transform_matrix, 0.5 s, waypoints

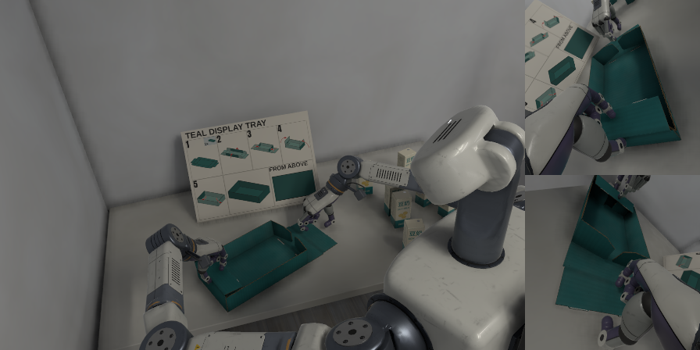R 629 -177 15, 4 11 -99, 34 93 12, 33, tips 15 14 109, 15 80 110, 6 44 74, -10 40 66, -21 39 60. L 640 175 68, 2 -3 -100, -27 96 -4, 21, tips 14 -21 124, 16 -70 124, 6 -45 63, -10 -43 56, -22 -42 51. Base. Camera -222 536 987, 70 -45 -56, -60 -80 -11
right matrix: -0.941 0.337 0.041 0.629 0.339 0.934 0.108 -0.177 -0.002 0.115 -0.993 0.015; gripper: 0.033; thumb: 0.015 0.014 0.109; index: 0.015 0.080 0.110; middle: 0.006 0.044 0.074; ring: -0.010 0.040 0.066; little: -0.021 0.039 0.060
left matrix: -0.962 -0.273 0.020 0.640 -0.273 0.961 -0.031 0.175 -0.011 -0.035 -0.999 0.068; gripper: 0.021; thumb: 0.014 -0.021 0.124; index: 0.016 -0.070 0.124; middle: 0.006 -0.045 0.063; ring: -0.010 -0.043 0.056; little: -0.022 -0.042 0.051
base: 0.000 0.000 0.000

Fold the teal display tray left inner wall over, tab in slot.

right matrix: -0.940 0.340 0.037 0.632 0.342 0.934 0.104 -0.174 0.001 0.110 -0.994 0.000; index: 0.015 0.079 0.110; little: -0.021 0.039 0.059
left matrix: -0.962 -0.274 -0.001 0.639 -0.274 0.962 0.000 0.179 0.001 0.000 -1.000 0.044; gripper: 0.007; thumb: 0.016 -0.036 0.121; index: 0.017 -0.060 0.123; middle: 0.006 -0.045 0.064; ring: -0.010 -0.044 0.055
